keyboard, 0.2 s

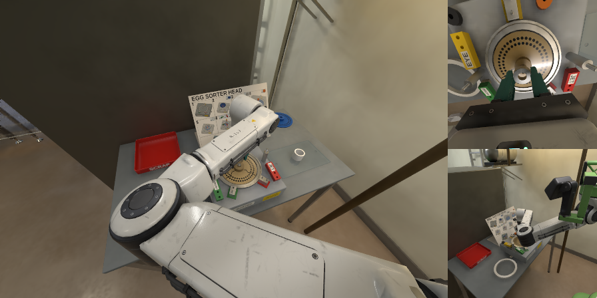R 63 476 376, 0 100 0, 94 0 34, 35. Base. Camera 1443, 0 75 66, 100 0 0

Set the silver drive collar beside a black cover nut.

> a20 r8 w19 e3 x35
